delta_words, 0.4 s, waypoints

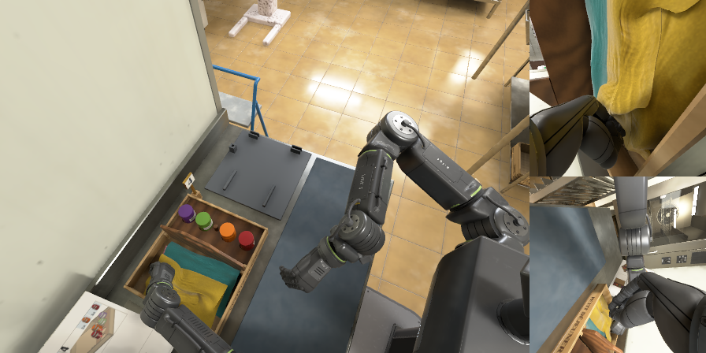R 40 664 140, -53 81 25, -47 -4 -88, 0, tips 12 37 103, 18 44 105, 3 41 105, -10 42 103, -23 43 92. L -355 835 165, -75 66 5, -31 -28 -91, 0, tips 18 -37 68, 14 -42 105, 5 -37 63, -9 -33 56, -19 -33 50. Base. Camera 857, -3 85 52, 100 3 0

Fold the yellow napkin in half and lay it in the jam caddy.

R left 1 open 1t501503499i500498499m500499499r500500500l500500500 L left 3 down 2 near 2 tipnear 1 open 1t500500500i500498501m500500500r500500500l500500500 B500500500
